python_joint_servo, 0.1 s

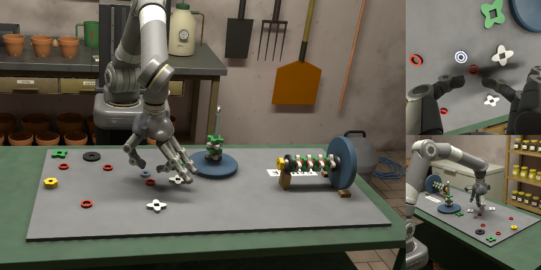R joints -23 29 -21 88 -11 77 -85, 642 74 62, 0 0 -100, 47 88 0, 33, tips 0 -29 158, 30 122 159, 0 27 160, -30 125 157. Torso joints 620. Base. Camera 1807 -28 713, -89 19 -41, 16 98 9
arm.servo_j([-0.398, 0.503, -0.372, 1.534, -0.186, 1.343, -1.476])
arm.gripper.move(0.033)
arm.move_thumb(0.000, -0.029, 0.158)
arm.move_index(0.030, 0.122, 0.159)
arm.move_middle(0.000, 0.027, 0.160)
arm.move_ring(-0.030, 0.125, 0.157)
torso.move(0.620)
base.move(0.000, 0.000, 0.000)

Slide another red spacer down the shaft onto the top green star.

arm.servo_j([-0.398, 0.507, -0.369, 1.539, -0.180, 1.331, -1.472])
arm.move_index(0.030, 0.126, 0.156)
arm.move_middle(0.000, 0.028, 0.160)
